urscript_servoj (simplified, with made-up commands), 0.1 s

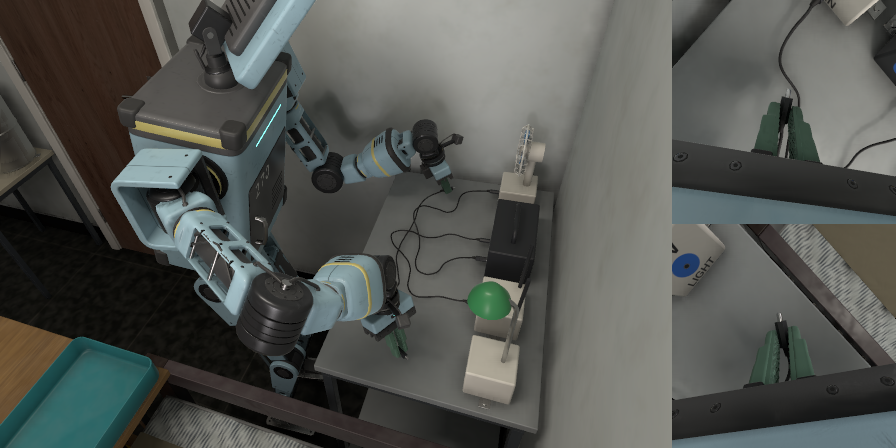R joints 104 43 -125 113 -122 68 -59, 436 -268 878, 26 -22 -94, -63 -78 1, 12. L joints 31 0 3 102 -8 -102 19, 502 301 880, 32 15 -94, 41 -91 0, 12. Torso joints 502. Base. Camera 517 -851 1818, -23 69 -68, 97 22 -9
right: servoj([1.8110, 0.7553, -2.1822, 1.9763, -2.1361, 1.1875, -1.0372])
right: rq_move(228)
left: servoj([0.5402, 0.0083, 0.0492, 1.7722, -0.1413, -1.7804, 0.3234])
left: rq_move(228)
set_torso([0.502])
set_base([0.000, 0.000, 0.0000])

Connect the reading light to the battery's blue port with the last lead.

right: servoj([1.7969, 0.7930, -2.1639, 1.8790, -2.1390, 1.0616, -1.3750])
right: rq_move(255)
left: servoj([0.6097, 0.0352, 0.0019, 1.6501, -0.0331, -1.7130, 0.1692])
left: rq_move(255)
